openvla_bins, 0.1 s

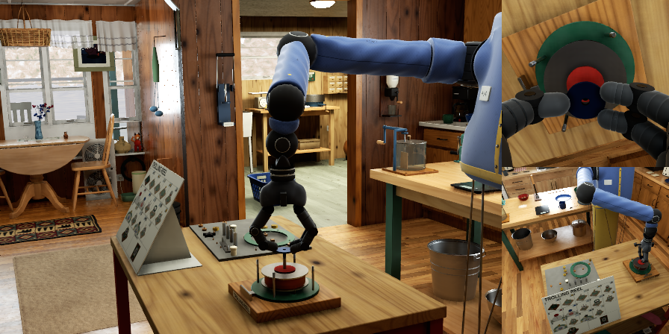R 81 204 1362, 3 99 16, 100 -3 -3, 28, tips 0 -27 158, 15 23 160, -15 24 160. Base. Camera 1396, -3 -99 -17

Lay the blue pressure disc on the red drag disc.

128 129 128 128 128 128 22 128 128 128 128 128 128 128 128 128 128 128 128
